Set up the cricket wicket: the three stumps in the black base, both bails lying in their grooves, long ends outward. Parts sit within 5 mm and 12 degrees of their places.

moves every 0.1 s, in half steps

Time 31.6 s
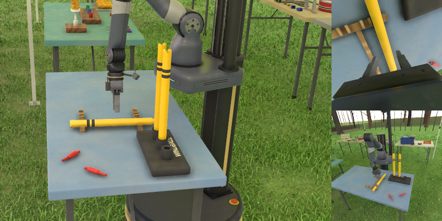C523 R462701708504597476519476405054e461560723

hold
R498522493
R498542489499498502500
R499550487
R501546487
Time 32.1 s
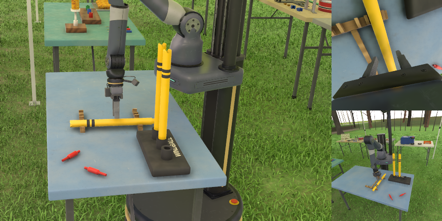C523 R461709706504597476520476405054e457567720

R502540490
R501532492
R500518496
hold
hold
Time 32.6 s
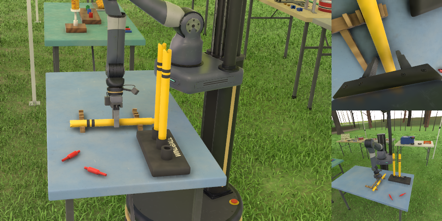C523 R461716704504597476520476405054e455575716

hold
hold
R502498501
R504498501
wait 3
R500500500500500500460
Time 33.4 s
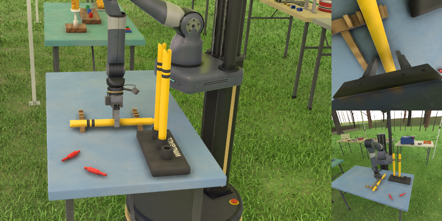C523 R462716704504597476519476405054e455574716

R500500500500500500460
R502500501500500500460
R502498501500500500460
R502498501500500500467
hold
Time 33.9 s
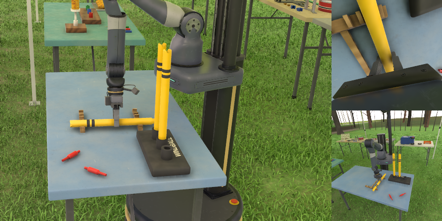C523 R462716704504597476519476405029e455574716

R500486500
R499462497499500502500
R490444481499500508500
R477434455503498516500
R468432432502498522500
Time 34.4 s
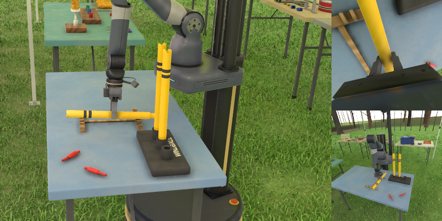C523 R458703697496597477522479405029e462563713

R469434420501498526500
R471436418501496526500
R474436417502496524500
R476438418500498523500
R478438417500500523500
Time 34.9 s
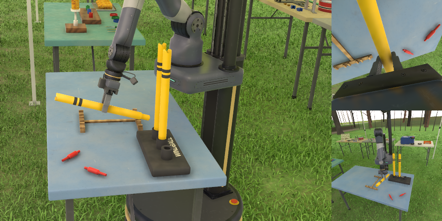C523 R451686674474594478528485405029e481550702

R483436414500500522500
R487436416501498520500
R490434413499498519500
R498436416499500519500
R504438416499500519500
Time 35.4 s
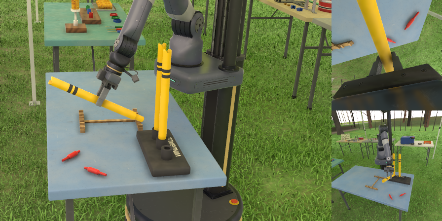C523 R449670652458588478531491405029e497543697

R511436414499500519500
R519440417501500520500
R528442416500500522500
R538446418499500521500
R545448421498500523500
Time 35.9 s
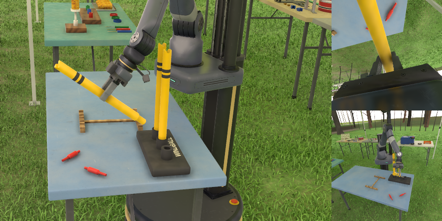C523 R457653626441578478531497405029e510542691

R553454428497502525500
R566460433496502528500
R575468443494500532500
R585474455494498534500
R592482473492498533500
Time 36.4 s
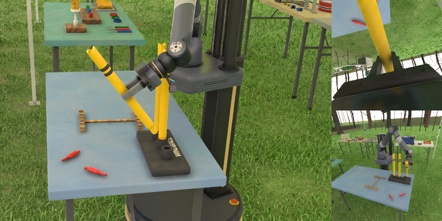C523 R478644610421556476531502405029e526547681

R593490491489496534500
R593498508489494534500
R590504521489492534500
R579508534487490534500
R570510546486490531500
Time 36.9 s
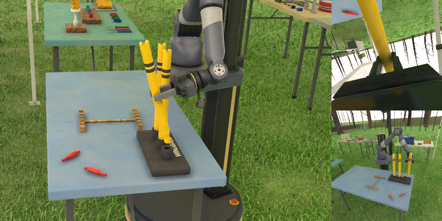C523 R503645615410525465537502407029e546555675

R559510554485490528500
R548510559485488528500
R531508554488488525500
R516504547491492518500
R507502533494496511500
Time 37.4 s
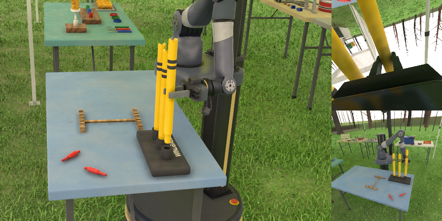C523 R513647629411500455545500411029e559564672

hold
hold
R499500502
hold
R499506502
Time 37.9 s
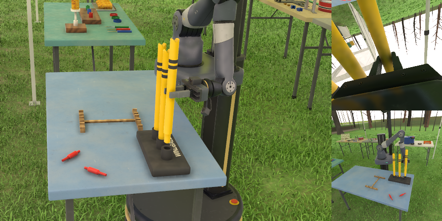C523 R513648629411499455545500411029e560565672

R499518504498498499500
R500524504
R501520503501498498500
R499518502501498498500
R499516502
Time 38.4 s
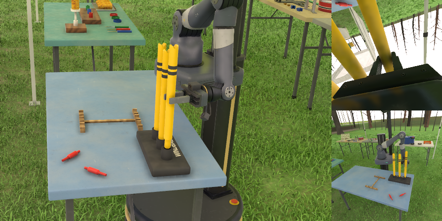C523 R513654630412500453547499412029e561569669

R499518502
R499524502
R497530501
R497532501
R499526502
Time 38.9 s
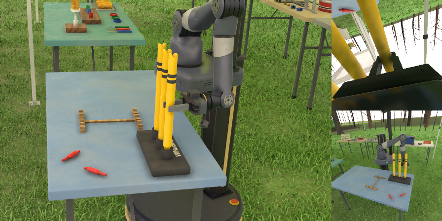C523 R513661630412500453547499412029e562576666

R499518502
R499510502
R499504502
hold
hold
R499504502501500498525
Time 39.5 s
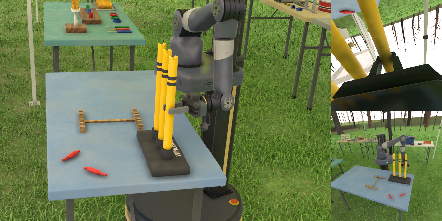C523 R513663630412500453547499412029e562579665

hold
R499502502500500500500
hold
hold
hold
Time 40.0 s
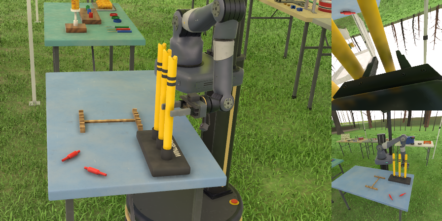C523 R513663630412500453547499412054e562579665

hold
hold
hold
hold
R497498501
hold
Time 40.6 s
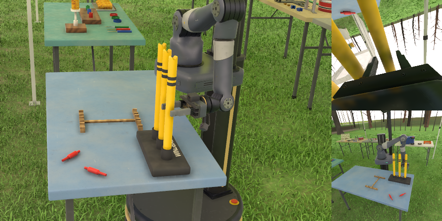C523 R513663630412500453547499412054e562579665

hold
R499500502
hold
hold
R515498510500500500488
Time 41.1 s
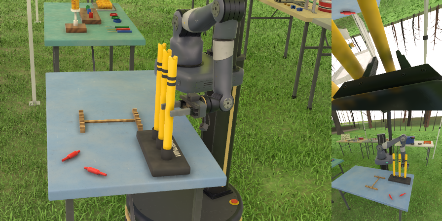C523 R513663630412500453547499412054e562579665

R535498520
R557496524
R568490517501500496500
R560476478504498491500
R542464435506496485500
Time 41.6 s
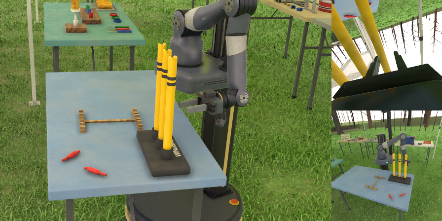C523 R528661631412504452548499412042e573575672

R516456412509496482500
R496452409511496483500
R480450411510494485500
R469450413508494486500
R458452420508494486500
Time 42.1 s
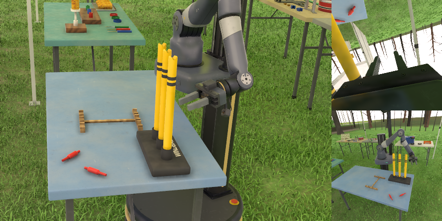C523 R525647604417522450552499414042e561562674

R447454424510494485500
R437458429510494485500
R429462434508492484500
R424466441508490484500
R417470447506490483500
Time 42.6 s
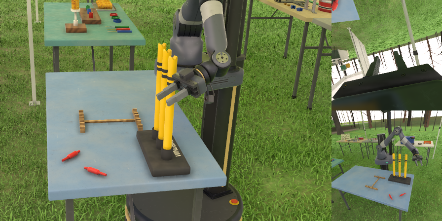C523 R506636585425539447558499418042e544554676

R412474456506490483500
R405478462504488484500
R403486474501486485500
R402496486503486486500
R401510503504486489500
